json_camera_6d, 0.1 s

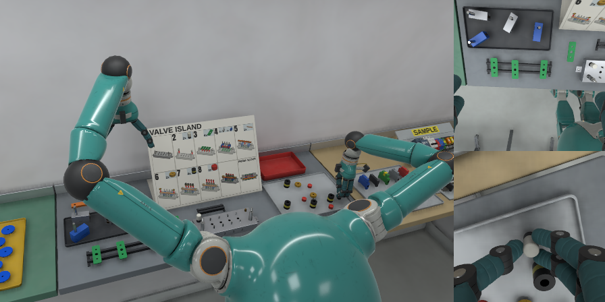R 444 161 1486, -6 84 54, 11 54 -83, 7, tips 0 -14 146, 12 11 148, -12 11 147. L -292 -12 1090, -7 82 57, 94 -15 32, 126, tips 0 75 145, 12 -74 147, -12 -74 147. Base. Camera 982, 7 -82 -57
{"right": {"position": [0.444, 0.161, 1.486], "rotation": [0.992, -0.006, 0.123, 0.107, 0.543, -0.833], "gripper": 0.007, "thumb": [0.000, -0.014, 0.146], "index": [0.012, 0.011, 0.148], "middle": [-0.012, 0.011, 0.147]}, "left": {"position": [-0.292, -0.012, 1.090], "rotation": [-0.347, -0.554, 0.757, 0.936, -0.147, 0.321], "gripper": 0.126, "thumb": [0.000, 0.075, 0.145], "index": [0.012, -0.074, 0.147], "middle": [-0.012, -0.074, 0.147]}, "base": [0.000, 0.000, 0.000]}

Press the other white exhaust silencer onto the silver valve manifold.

{"right": {"position": [0.444, 0.161, 1.487], "rotation": [0.992, -0.006, 0.123, 0.107, 0.543, -0.833], "gripper": 0.000, "thumb": [0.000, -0.006, 0.142], "index": [0.012, 0.006, 0.145], "middle": [-0.012, 0.006, 0.145]}, "left": {"position": [-0.292, -0.012, 1.090], "rotation": [-0.346, -0.554, 0.757, 0.936, -0.147, 0.321], "gripper": 0.126, "thumb": [0.000, 0.075, 0.145], "index": [0.012, -0.074, 0.147], "middle": [-0.012, -0.074, 0.147]}, "base": [0.000, 0.000, 0.000]}
